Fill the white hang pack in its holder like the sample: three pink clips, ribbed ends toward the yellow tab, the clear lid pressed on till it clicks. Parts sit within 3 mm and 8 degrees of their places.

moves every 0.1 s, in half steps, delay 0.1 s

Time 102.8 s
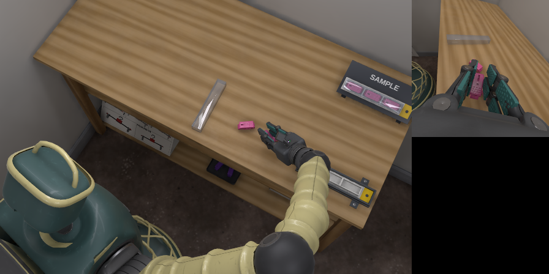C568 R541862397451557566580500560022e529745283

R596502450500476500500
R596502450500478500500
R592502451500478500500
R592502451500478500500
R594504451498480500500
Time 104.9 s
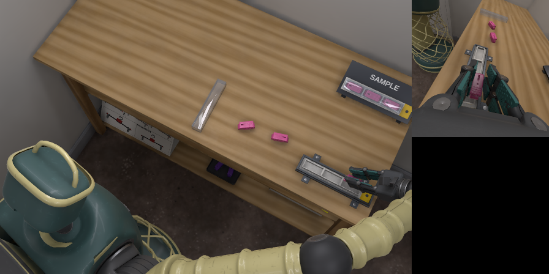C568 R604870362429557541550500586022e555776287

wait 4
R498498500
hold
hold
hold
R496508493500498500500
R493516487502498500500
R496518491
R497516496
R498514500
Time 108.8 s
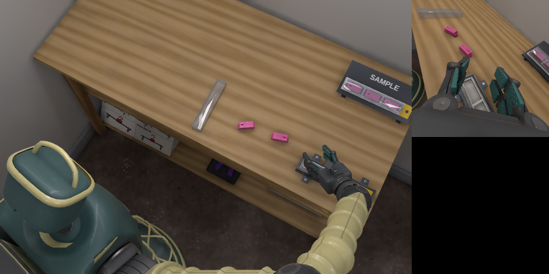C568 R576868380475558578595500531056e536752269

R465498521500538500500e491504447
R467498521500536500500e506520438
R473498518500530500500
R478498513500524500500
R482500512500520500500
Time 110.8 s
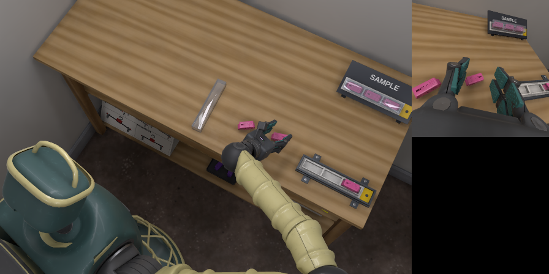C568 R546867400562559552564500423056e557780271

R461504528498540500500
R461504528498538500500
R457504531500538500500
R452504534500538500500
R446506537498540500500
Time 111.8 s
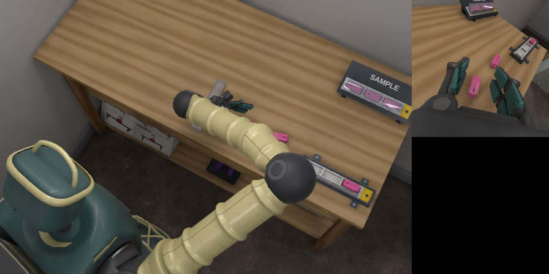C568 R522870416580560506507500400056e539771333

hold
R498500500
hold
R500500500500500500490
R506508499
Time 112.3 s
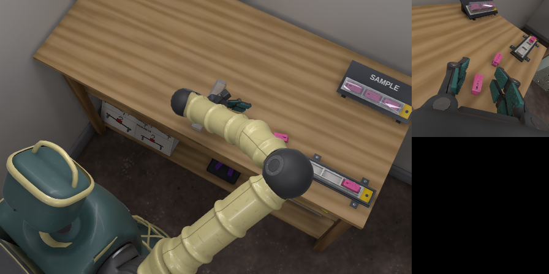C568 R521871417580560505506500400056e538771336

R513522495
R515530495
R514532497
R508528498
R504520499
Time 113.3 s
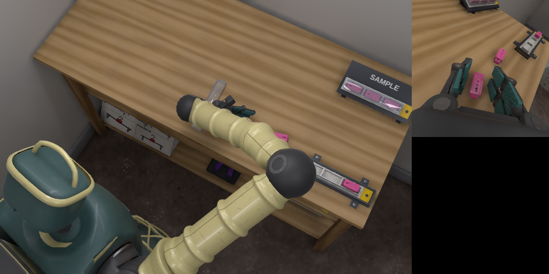C568 R524879416580560505506500400046e540776338

R498500500500500500460
R498498498500500500475
hold
R500500500
hold
hold
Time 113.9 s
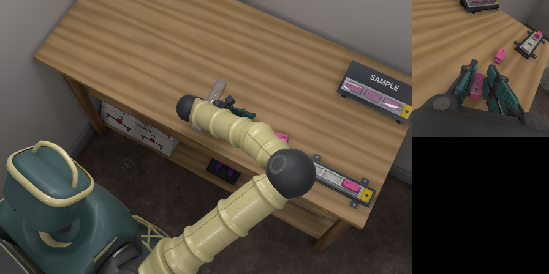C568 R524879416580560505506500400022e540776338

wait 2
R507478495
R520458486500502500500
R539448470500510500500
R557452456500516500500
R573458445500524500500
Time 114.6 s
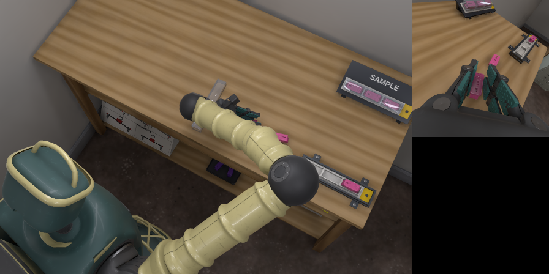C568 R529872413580560503503500400022e541772330

R581464437500530500500
R589470434500534498500
R586478432498536498500
R586484432498538498500e499480453
R589488434500536498500e495478456
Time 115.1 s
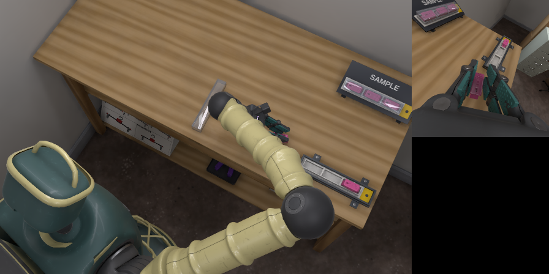C568 R550863396578560481477500403022e547770311

R589490434500532498500
R587498434500528500500
R572510443500518500500
R551518459498510498500
R525522481
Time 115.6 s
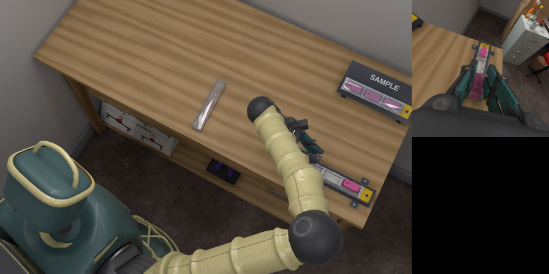C568 R573863379570561462452500412022e550770297

R507526496500502498500
R500522500
R498514500
R498506500
R498502500
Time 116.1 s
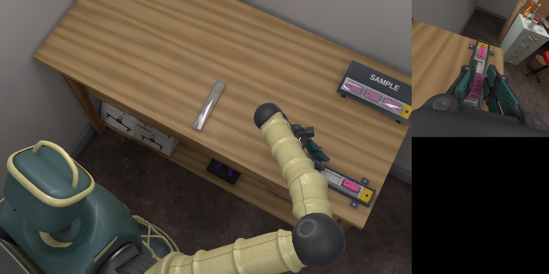C568 R577869376569559460450500414022e552772298

hold
hold
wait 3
R500512502
R503524504
R503526504502498500500
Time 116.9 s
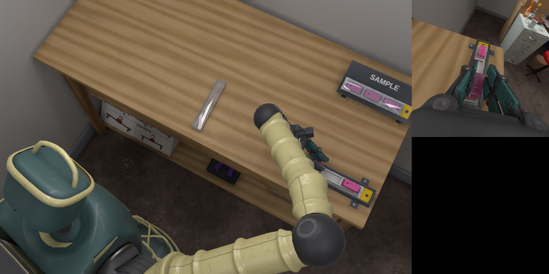C568 R577870376569560460450500414022e552773298

R500520502
R498514500
R498514500
R498514500
R500512500
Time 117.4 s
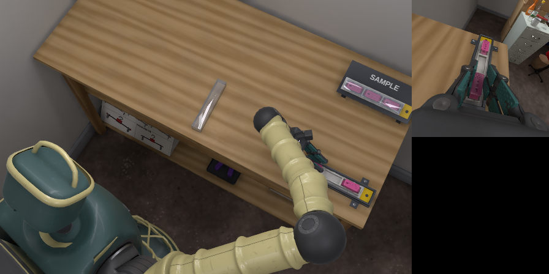C568 R577875377570560461450501413022e553775300

hold
hold
hold
R498500500500500500517
hold
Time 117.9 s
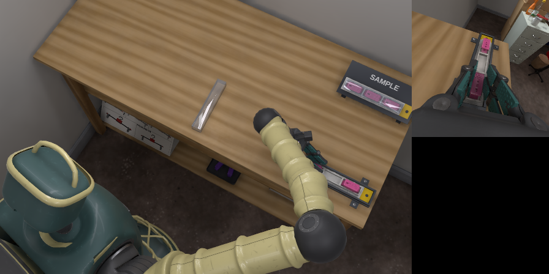C568 R577877376570560461450501413022e554776301

hold
hold
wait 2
R493480507500500500516
R485462515500498500500
R468456533500494500500
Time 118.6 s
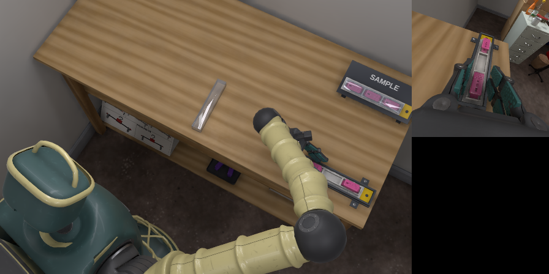C568 R577876377570560461450501413042e553775301

R451466550498488500500e482482532
R437476565498482500500e479484547
R432488570500478500500e476486554
R429496573500476500500e476488562
R431504573500476500500e476494564
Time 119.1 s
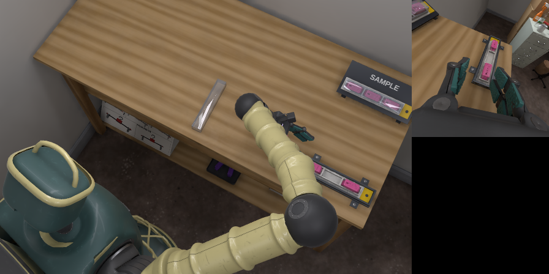C568 R563867391574560470462500407056e548770310

R443510562500482500500e479500559
R454514548500488500500e483504550
R471512530500494500500e491506534
R483512516500496500500
R493508507
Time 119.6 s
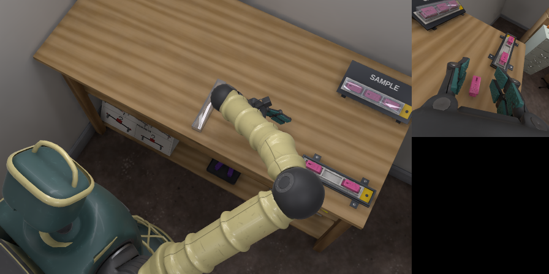C568 R549870405578559480475500403056e542770324

hold
hold
hold
R507514495500500500490
R516528491
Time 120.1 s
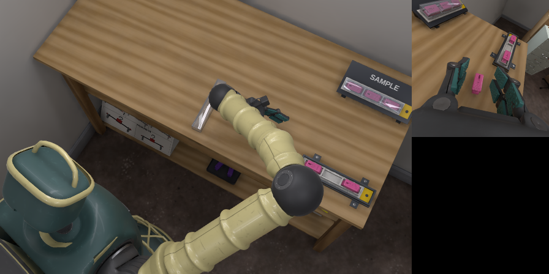C568 R549871407578559481477500403055e542770326

R518534490500502500500
R513532493
R505524495
R502516498
hold
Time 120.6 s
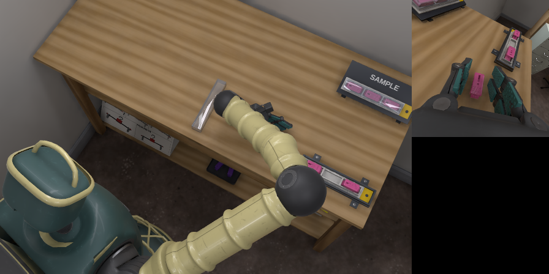C568 R552879404578559480476500403046e545774326

hold
R498500500500500500460
R500500500500500500460
R500500500500500500460
R500500500500500500475
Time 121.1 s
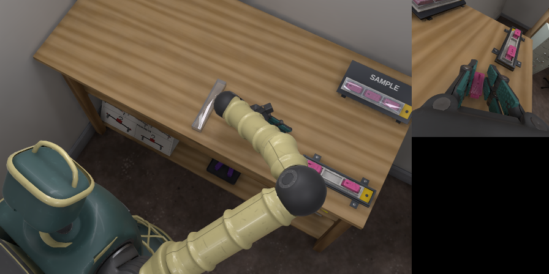C568 R552880404578559480476500403023e545775327

hold
hold
R503480495500496500500
R508462490500492500500
R513458485500482500500
R517468482500472500500
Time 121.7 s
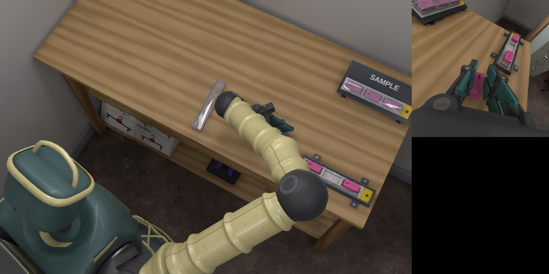C568 R554875403579559484480500402022e545773323

R521476482500466500500
R519480482500462500500
R517484482500460500500
R517486484502460500500
R517488484500460502500
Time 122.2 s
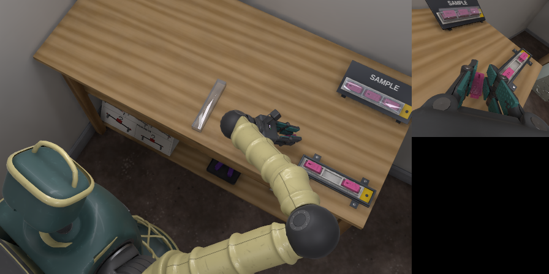C568 R559869398580559511513499401022e548769302

R515490483500462502500
R515490485500462500500
R514492487500460500500
R514490487500460500500
R515492485502460500500
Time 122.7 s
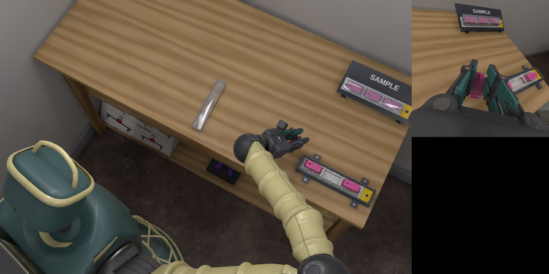C568 R563866394571559538548499412022e553773276

R513494485502460502500
R514494487500460502500
R514494487500462500500
R514494487500462500500
R514492487500460500500
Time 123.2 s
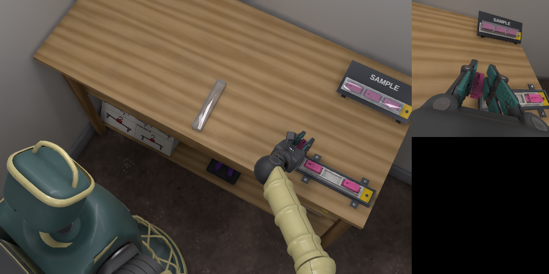C568 R567865391553559561576500435022e554783249

R514494487500460502500
R514496487500460502500
R514496487500462500500
R510496490500470500500
R507496493498476500500e468436512
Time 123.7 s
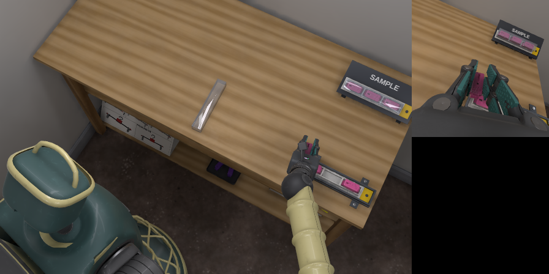C568 R570864387528559576594500466022e549785233

R505498495498480500500
R505498495500482500500
R505498497500482500500
R507498496500484500500
R505496497498486500500e445406592
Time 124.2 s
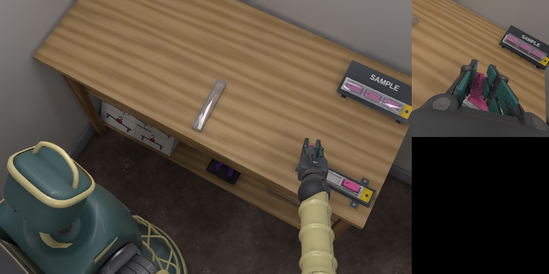C568 R572863385513558580599500484022e538763243

R505498495498486500500
R507500493498484500500
R509500492500474500500
R510496490500466500500
R514498487500462500500
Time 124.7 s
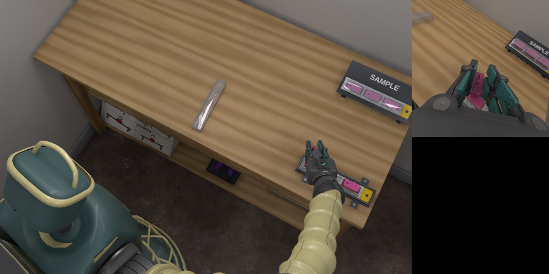C568 R574862383498559581600500503022e528746263

R516498487500460500500
R516498487500460502500
R514498487500462502500
R515500485500460500500
R517498484500460500500
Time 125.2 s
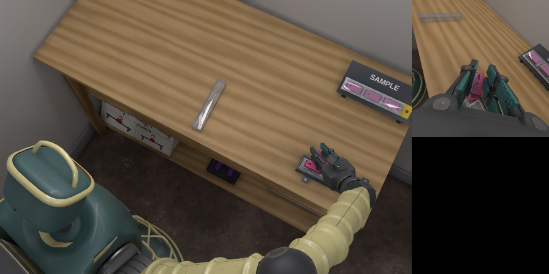C568 R579862379466559573591500542022e532747277

R518500486500462500500
R516500487500462500500
R517498484500460500500
R521500482500460502500
R524502479500460502500
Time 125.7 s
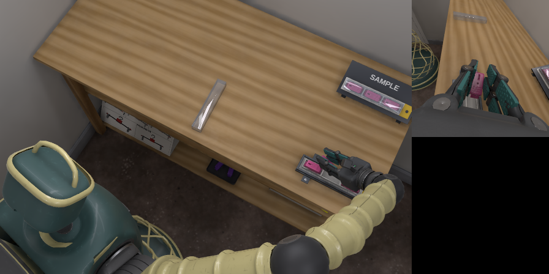C568 R583862375445560558572500569022e538753283

R526506477500462500500
R524510477500468500500
R520516480500478500500
R512522489502488500500
R502526498
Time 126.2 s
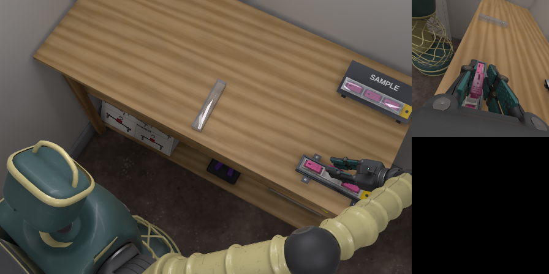C568 R590865368430559541550500587022e547764289

R496522501500500500500
R498514500
hold
hold
hold
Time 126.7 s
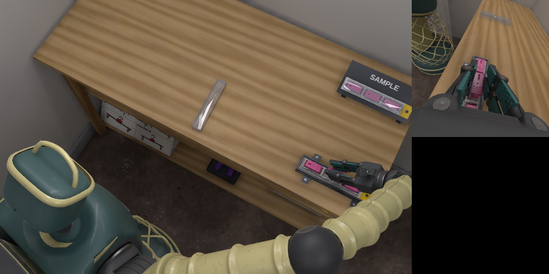C568 R590869368430559540550500587022e548766290

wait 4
R498510502
R498522502
R498524500
R500518500
R498516500
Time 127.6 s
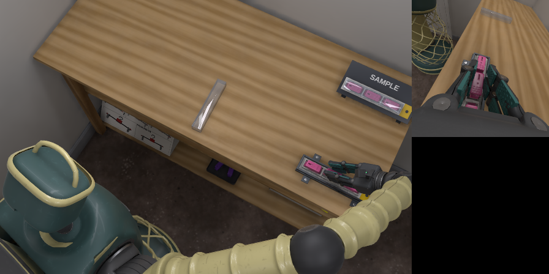C568 R590873369430559540550500587022e549768291

R498514500
R498514500
R500510500
hold
hold
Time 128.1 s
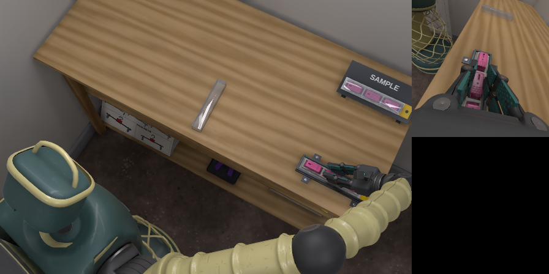C568 R590876369430559541550500587022e551770291

hold
R498500500500500500517
hold
hold
hold
hold
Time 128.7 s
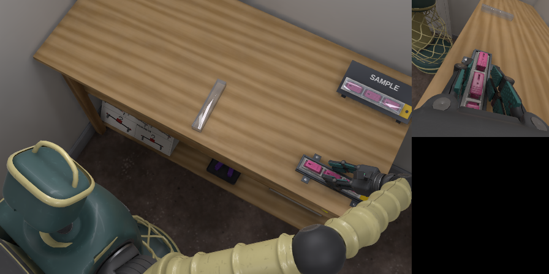C568 R590877369430559541550500587040e551770291

hold
R487482509500502500532
R474468523500504500500
R458462545500510500500
R448468565500516500500
R443474581500524500500
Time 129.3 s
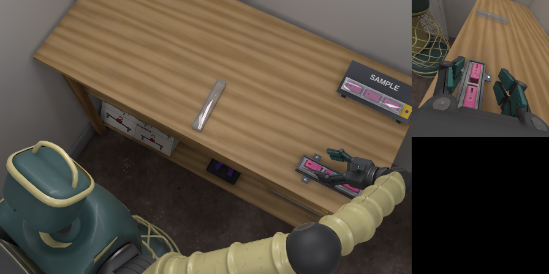C568 R583871376432559544555500584072e547765292

R442478589500530500500e461456520
R441480591500536500500
R440484587500538500500
R440486577502540500500
R438490569502540500500
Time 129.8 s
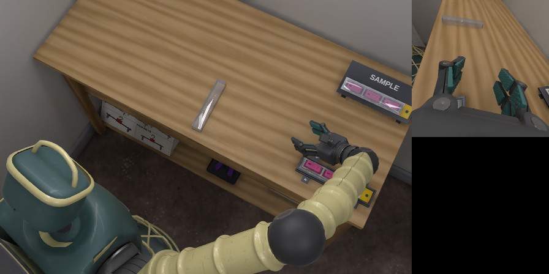C568 R568866399448559562577500564072e538754296

R432490558500540500500
R427490553500540500500
R425492545502540498500
R429494534502538498500e496492458
R447496519500528500500e505502462
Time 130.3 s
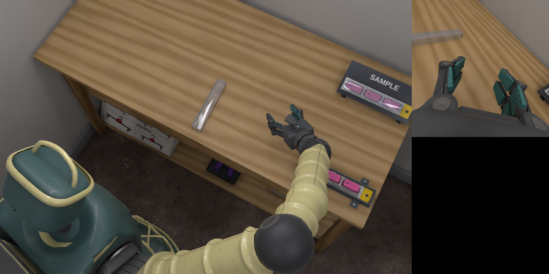C568 R549864414474558577595500532072e530746292

R465496511500516500500
R477498507500510500500
R479500506500510500500
R479498506500510500500e522522469
R475500507500508500500e534534465
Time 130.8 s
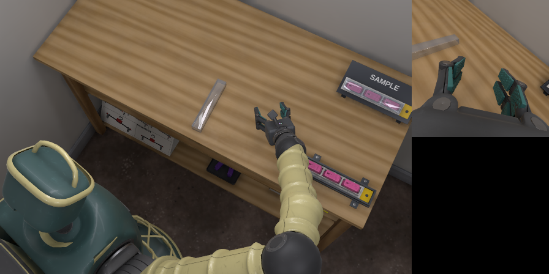C568 R541863417486558580598500518072e533749283

R475500507502508500500e564570441
R473502505500508502500e588610421
R474502503500508502500e599642421
R482496502500508500500e584642432
R484492501502510500500e555606457
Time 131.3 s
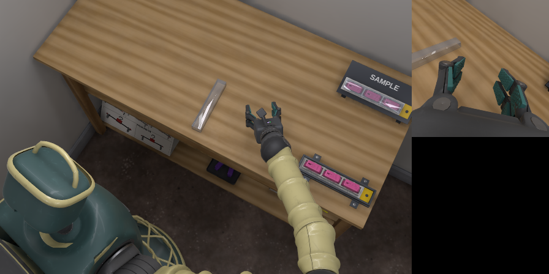C568 R534864418492558581600500510072e551771268

R482496502502510500500e529562482
R478498504502508500500e520542496
R478498504502508500500
R480498502500508500500
R478498502500510500500
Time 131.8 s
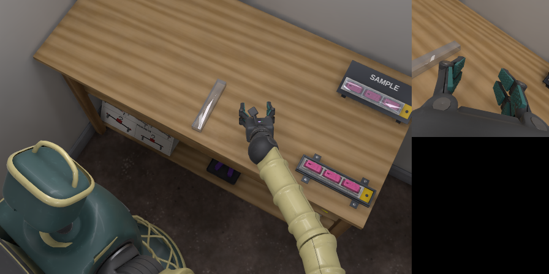C568 R530863418499558581600500501072e560789262

R454500505500518500500
R426500506500530500500e512510561
R403498505502536500500e503488595
R391496505502538500500
R389500504502534500500
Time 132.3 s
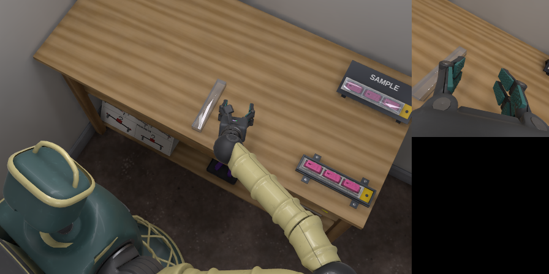C568 R510862419521558579597500474072e562789281

R389502504502530498500
R403504505500524498500
R420506508500518500500
R445506509500510500500
R467508509
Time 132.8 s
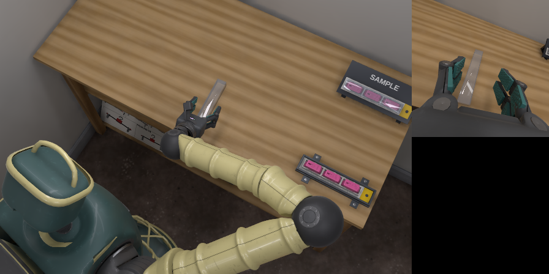C568 R487863421536557574590500456072e554781310

R485506505
R494502501
R498500500500500500500
hold
hold
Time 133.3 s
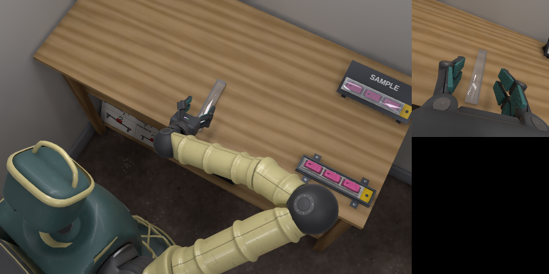C568 R484864422537557573589500455072e552780317

hold
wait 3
R509508516500500500487
R520518537
R530538557
R536552566
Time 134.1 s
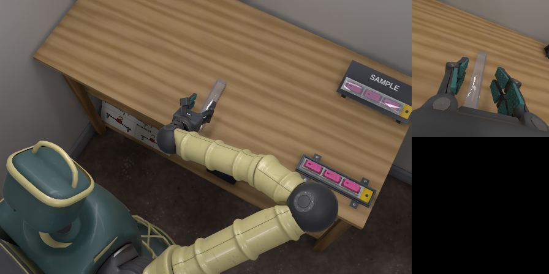C568 R487867427537557573589500455059e552782319

R529552553
R516542529
R504528511500500500500
R501518504
R500508502
